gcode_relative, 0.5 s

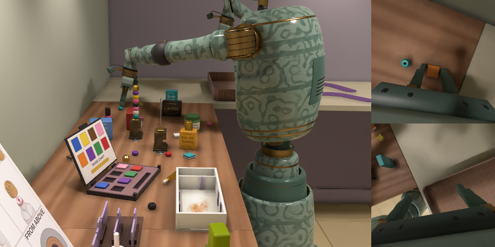R 409 -281 238, 25 9 -97, 34 -94 0, 110. L 684 104 19, 21 14 -97, 57 -82 0, 38. Base. Camera -485 1662 499, 46 -84 -28, -88 -48 2

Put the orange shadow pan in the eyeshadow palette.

T2 G91 G1 X0.5 Y-0.1 Z-0.1 A0.0 B0.0 C0.0 S23.0
